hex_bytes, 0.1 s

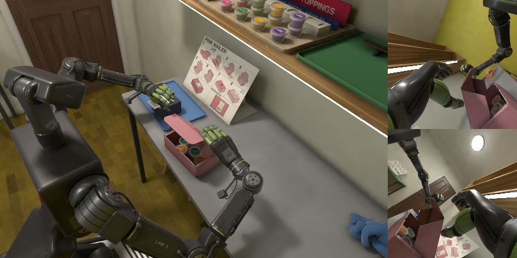R 57 773 759, -37 39 85, -49 -86 18, 80, tips 15 -1 124, 21 94 125, 4 94 125, -13 95 122, -27 94 108. L -107 774 970, 73 39 -56, -6 85 52, 80, tips 15 1 124, 21 -94 125, 4 -94 125, -13 -95 122, -28 -95 107. Base. Camera 1775, 0 68 73, 100 0 0

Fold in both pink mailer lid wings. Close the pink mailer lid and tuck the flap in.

7FF8027F58008008002B38008008008008008008008008008008008008008008008008008008008008002A9800800800800800800800800800800800800800800800800800800
